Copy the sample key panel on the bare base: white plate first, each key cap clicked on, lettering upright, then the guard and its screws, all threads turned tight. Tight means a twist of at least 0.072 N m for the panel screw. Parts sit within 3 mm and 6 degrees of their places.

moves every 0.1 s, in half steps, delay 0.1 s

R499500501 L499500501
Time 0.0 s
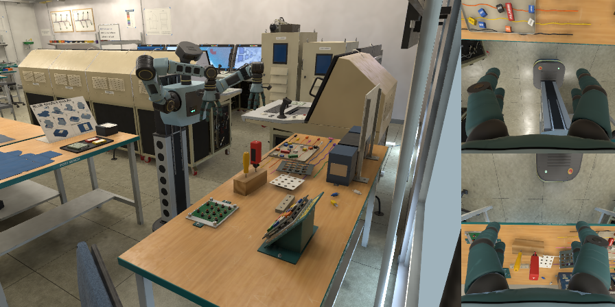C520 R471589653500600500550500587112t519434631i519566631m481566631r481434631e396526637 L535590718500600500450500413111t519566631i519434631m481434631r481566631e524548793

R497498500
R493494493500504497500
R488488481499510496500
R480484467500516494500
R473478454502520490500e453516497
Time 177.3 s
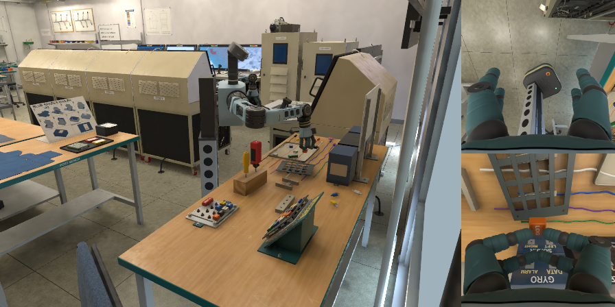C520 R597637644519598490552499586011t519486609i519513609m481505608r481494608e521581610 L537620854500600500587500450111t519566631i519434631m481434631r481566631e463584850

R422490365499544501500
R417492369499544501500e401484499
R412494372499544501500
R407496376499544501500
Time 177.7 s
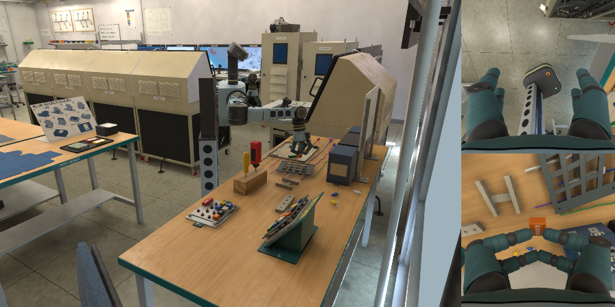C520 R584635620515598486573499569011t519486609i519513609m481505608r481494608e502576608 L537620853500600500587500450111t519566631i519434631m481434631r481566631e463584850

R404500379499544501500
R398502384499544501500
R397504388499544501500
R391508394500542503500e430492527
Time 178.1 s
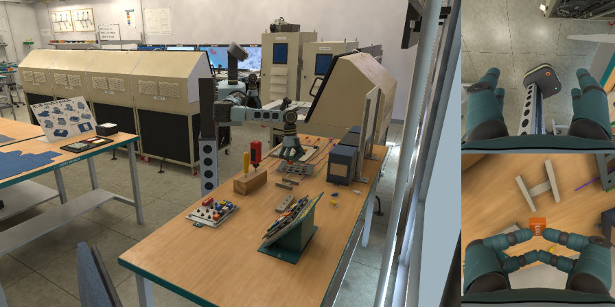C520 R567635597511598482589499546011t519486609i519513609m481505608r481494608e485574611 L537620853500600500587500450111t519566631i519434631m481434631r481566631e463584850

R388512397499542501500
R385514402499542501500
R381518406499542501500
R377520412499542501500e459496524
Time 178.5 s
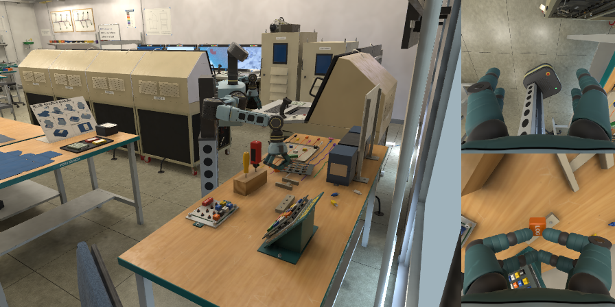C520 R546637578505598480598499521011t519486609i519513609m481505608r481494608e473572616 L537620853500600500587500450111t519566631i519434631m481434631r481566631e463585850

R377524415499540501500e465502521
R376526419499540501500e472506517
R374528420499540501500e477508516
R371532423499538501500e484512509
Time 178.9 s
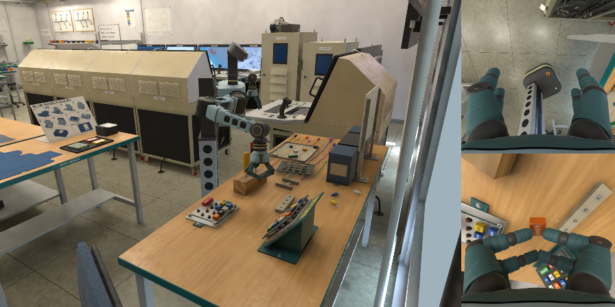C520 R524641562500598480600499496011t519486609i519513609m481505608r481494608e466572620 L537620853500600500587500450111t519566631i519434631m481434631r481566631e463585850

R373534427499538501500e490514507
R371536428499538501500e497522500
R371538431499538501500
R374538434499536501500 L501500501
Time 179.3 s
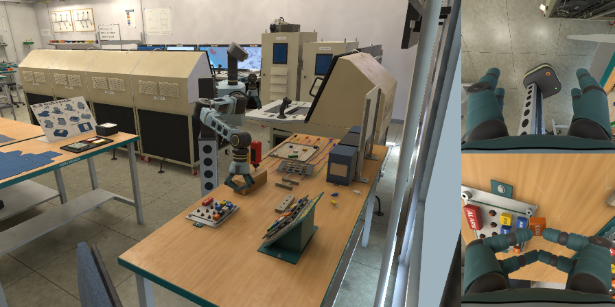C520 R497648546494598481595499469011t519486609i519513609m481505608r481494608e464576621 L537620853500600500587500450111t519566631i519434631m481434631r481566631e463585850

R379536437499534501500
R404528450499528501500
R431520463497520503500
R463510480497510503500
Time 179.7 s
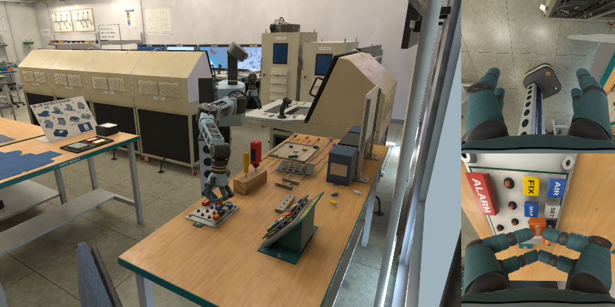C520 R478654537491598483588499452011t519486609i519513609m481505608r481494608e468580619 L537620853500600500587500450111t519566631i519434631m481434631r481566631e463585850

hold
hold
Rt500505498i500491494m500494496r500506496
Rt500503499i500494496m500496498r500504498
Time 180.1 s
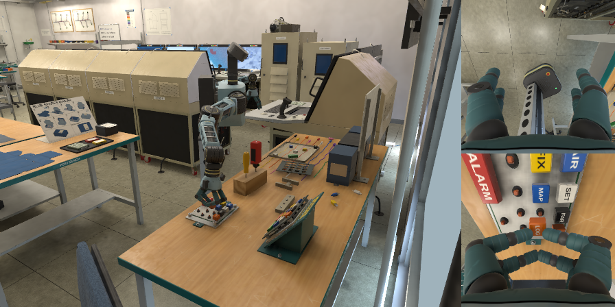C520 R473656534490598483585500448011t519486609i519513609m481505608r481494608e470582617 L537620853500600500587500450111t519566631i519434631m481434631r481566631e463585850

hold
Rm500496497
hold
R503500503
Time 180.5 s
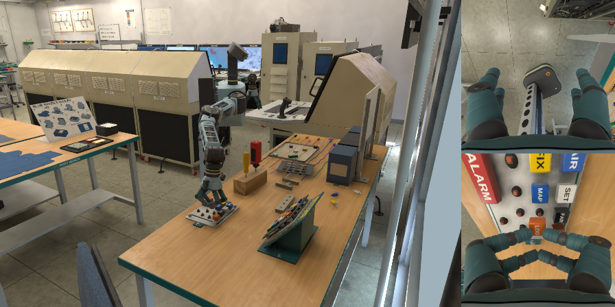C520 R473656534489598482585500448011t519485609i519513608m481506609r481494609e470582617 L537620853500600500587500450111t519566631i519434631m481434631r481566631e463585850

hold
hold
hold
R506512500t500504497i500494496m500495496r500505496
R508526500t500507495i500491493m500492493r500508493
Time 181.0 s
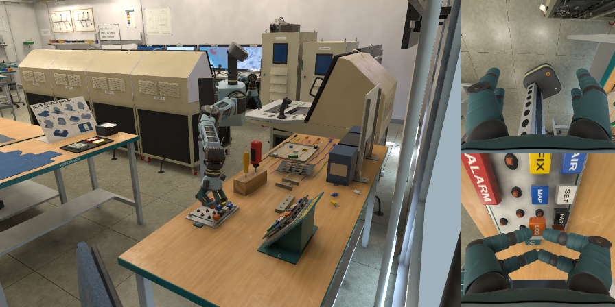C520 R473656534489598482585500448011t519485609i519513608m481506609r481494609e470582617 L537620853500600500587500450111t519566631i519434631m481434631r481566631e463585850

R508534500i500490493m500491493r500509493
R504534502m500491493r500509493
R504532502t500508494i500488491m500490492r500510492
R501528501t500507495i500489492m500491493r500509493
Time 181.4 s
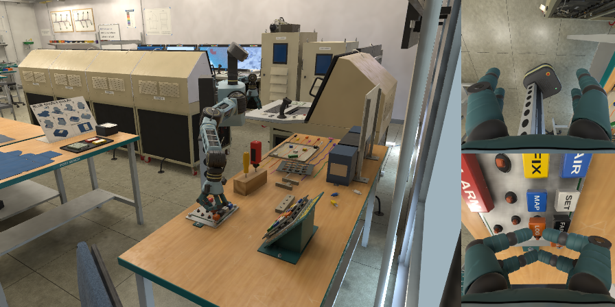C520 R474661534489598482585500448011t519486609i519513608m481505608r481494608e472585617 L537620853500600500587500450111t519566631i519434631m481434631r481566631e463585850

R501524501t500508495i500488492m500490492r500510492
R501520501t500509494i500486491m500488490r500512490
R503506500t500510494i500484490m500487488r500513488
R503492500t500511493i500482488m500485486r500515486
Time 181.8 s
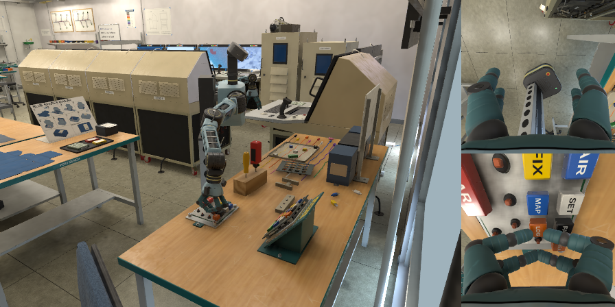C520 R474663534490598482585499448012t519486607i519514607m481505608r481495608e474586616 L537620854500600500586500450111t519566631i519434631m481434631r481566631e463584850

R503488500t500512492i500481486m500484484r500516484
R501490501499502501500t500514489i500480482m500482482r500518482e491500505
Rt500515488i500480482
R501492501
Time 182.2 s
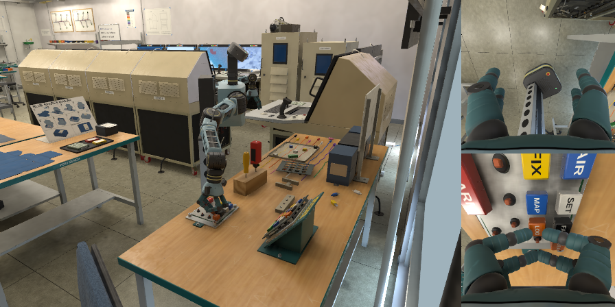C520 R475662534489598483585500448011t519485609i519513609m481504608r481495608e472585617 L537620853500600501587500450111t519566631i519434631m481434631r481566631e463585850

hold
Rt500512491i500484487m500486488r500514488
Rt500504497i500494496m500495496r500505496
R501492501t500499500i500501500m500501500r500499500
Rt500497500i500504500m500503500r500497500
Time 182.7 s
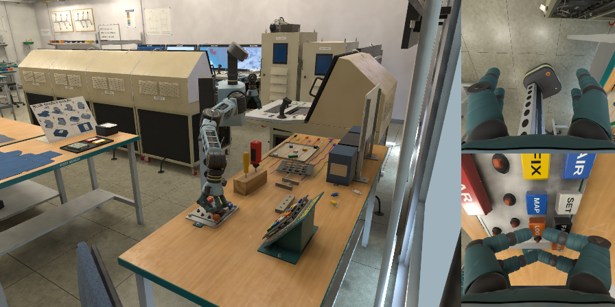C520 R475662534489598482585500448011t519485609i519513609m481505608r481495608e472586617 L537620853500600501587500450111t519566631i519434631m481434631r481566631e463584850

Rt500494500i500506500m500505500r500495500
Rt500496500i500505500m500511500r500490500
Rt500499500m500510500r500490500
hold
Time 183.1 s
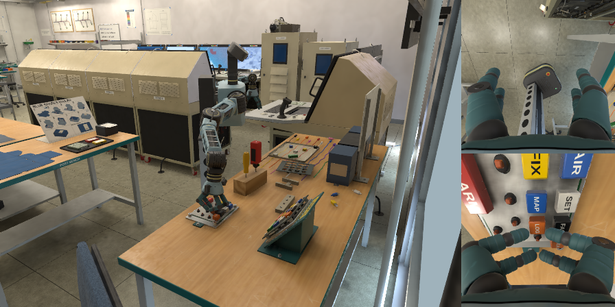C520 R475661534489598482585500447021t519481609i519518609m481511608r481489608e472585617 L537620854500600500587500450111t519566631i519434631m481434631r481566631e463584850

Rm500504500r500496500
R501498501
R501494501t500499500i500502500m500503500r500498500
R501484501
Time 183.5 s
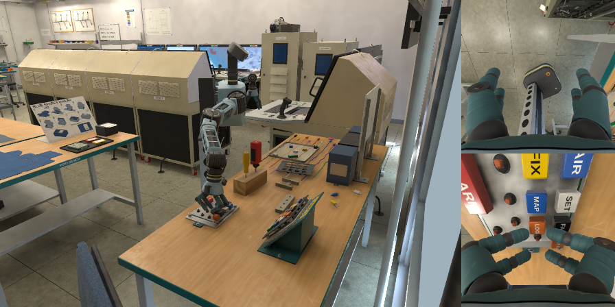C520 R475661534489598482585500447021t519481609i519519609m481518609r481482609e472585617 L537620853500600500587500450111t519566631i519434631m481434631r481566631e463584850

R506472503500498500500i500501500
R529464514500486500500
R560458529500472500500
R595460543500456500500
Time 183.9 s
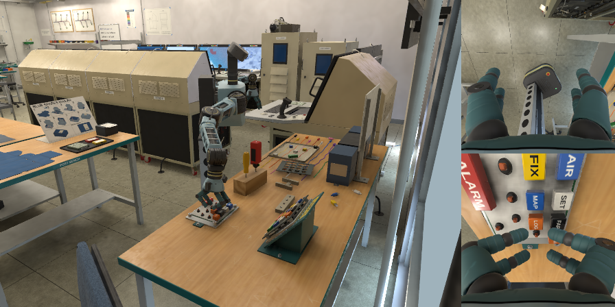C520 R476657535490598482586500450023t519480609i519520609m481520609r481480609e470583618 L537620853500600501587500450111t519566631i519434631m481434631r481566631e463584850

R615462554500446500500e474468516
R629466560500440500500e480474516
R632466563501436499500e490484507
R633468565501436499500e499486501 Le497500500
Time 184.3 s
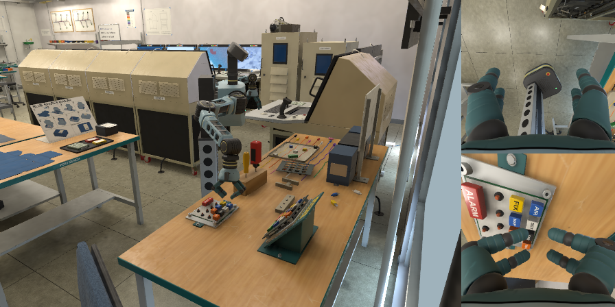C520 R495650544495598479598500478023t519480609i519520609m481520609r481480609e465576621 L537620854500600501587500450111t519566631i519434631m481434631r481566631e463584850

R633470567501434499500e506488497
R632472572501434499500e510496493
R630472576501432499500
R627474579501430499500
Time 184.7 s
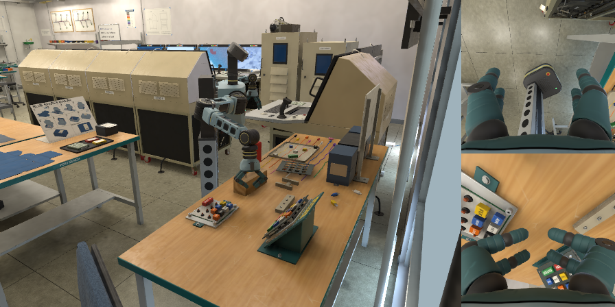C520 R522644557504598479597501523023t519480609i519520609m481520609r481480609e466574620 L537620854500600501587500450111t519566631i519434631m481434631r481566631e463584850

R623478583501428499500
R620478588501426499500e528508483
R615480595501424499500
R612482601501424499500
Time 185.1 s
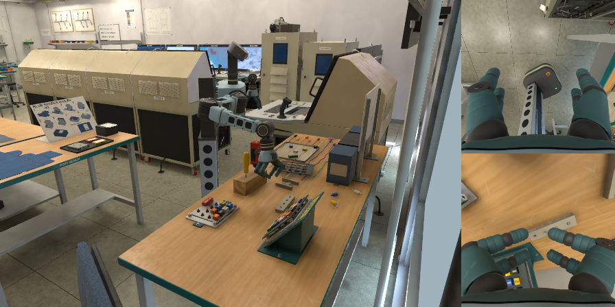C520 R541640570512598482581501559023t519480609i519520609m481520609r481480609e470573618 L537620853500600500587500450111t519566631i519434631m481434631r481566631e463584850

R606484606501422499500
R599488613501420499500
R590490618501418499500e549510479
R583492625503418500500e549514479
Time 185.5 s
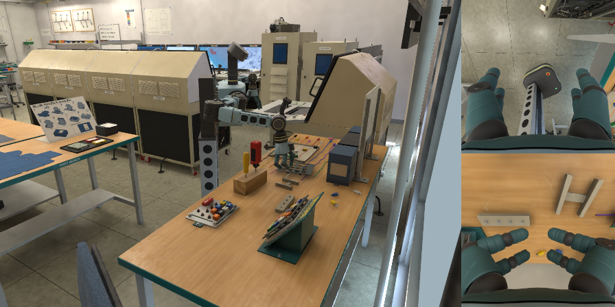C520 R561637589519598490544501590023t519480609i519520609m481520609r481480609e477574614 L537620854500600500587500450111t519566631i519434631m481434631r481566631e463584850

R576492629503418500500e557516480
R567494631501418499500
R560498635501418499500
R551500641501418499500
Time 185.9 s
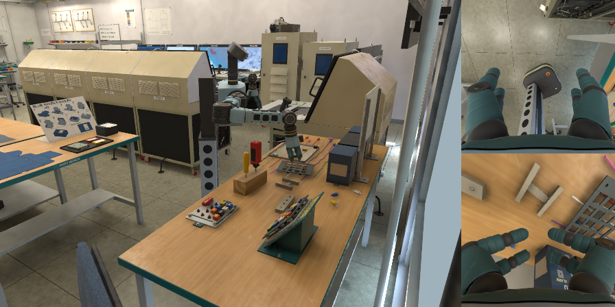C520 R575636613520598501494500600023t519480609i519520609m481520609r481480609e488576610 L537620854500600500587500450111t519566631i519434631m481434631r481566631e463584850

R544500642503418500500
R535502644503420500500
R531502646501420499500
R524506647501422499500
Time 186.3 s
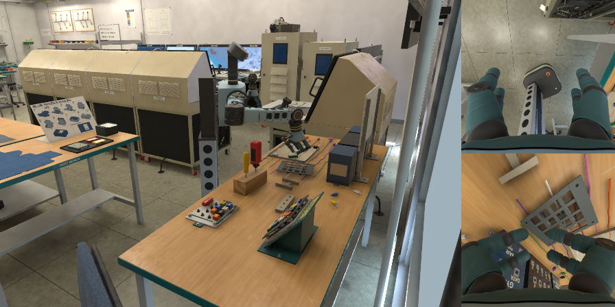C520 R583636638517598511446500584023t519480609i519520609m481520609r481480609e502578608 L537620854500600500587500450111t519566631i519434631m481434631r481566631e463584850

R520506648501422499500
R514508648503424500500
R510510649503426500500e615514530
R504514649501428499500
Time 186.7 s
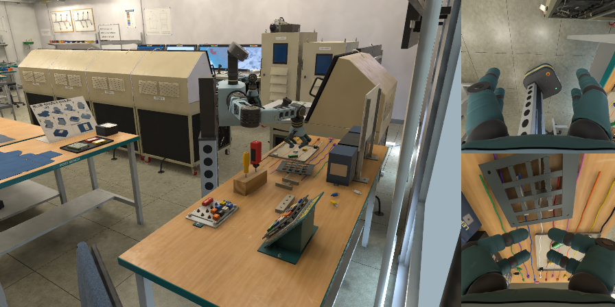C520 R587637665510598518412500548023t519480609i519520609m481520609r481480609e520581610 L537620854500600500587500450111t519566631i519434631m481434631r481566631e463584850

R501516649501428499500
R498520649501428499500
R496522648503430500500
R491526647501430499500e608520596
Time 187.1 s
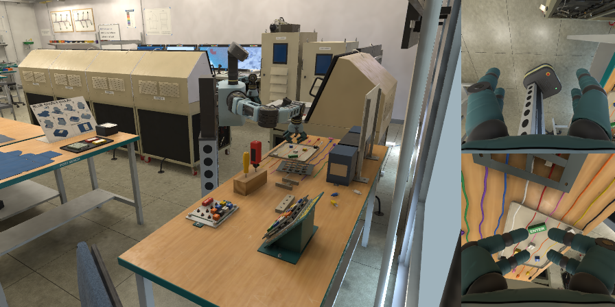C520 R588640692500598520400500504023t519480609i519520609m481520609r481480609e542584620 L537620854500600500587500450111t519566631i519434631m481434631r481566631e463584850

R490528645501432499500e599520607
R487530645501434499500e589520617
R484532645501434499500e576520623
R483534644501434499500
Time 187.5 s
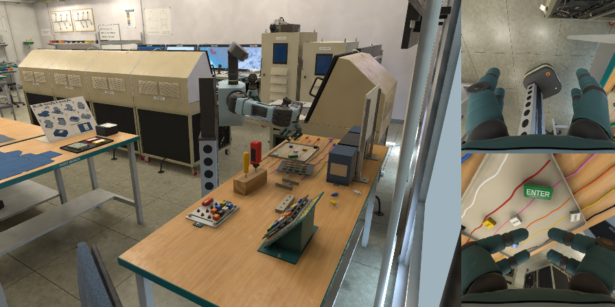C520 R586645719491598519408499462023t519480609i519520609m481520609r481480609e561587639 L537620854500600500586500450111t519566631i519434631m481434631r481566631e463584850

R483536644501436499500
R483536641503438497500
R482534634503442497500
R485528607503452497500
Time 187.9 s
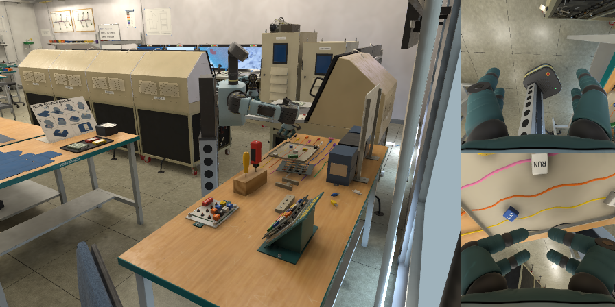C520 R583652746484598513431499428023t519480609i519520609m481520609r481480609e571591665 L537620854500600500586500450111t519566631i519434631m481434631r481566631e463584850

R489520576503466497500
R494510541503482497500
hold
R499502501
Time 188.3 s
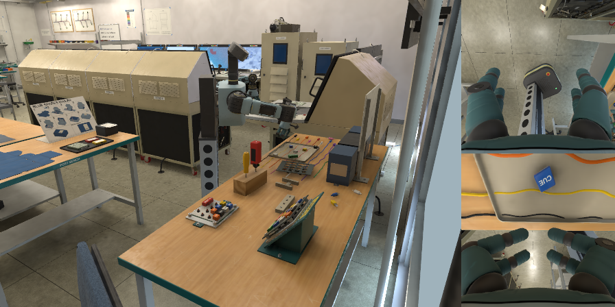C520 R581656762481598510451500413023t519480609i519520609m481520609r481480609e572594682 L537620854500600500587500450111t519566631i519434631m481434631r481566631e463584850

hold
R499500499500500500500
hold
hold
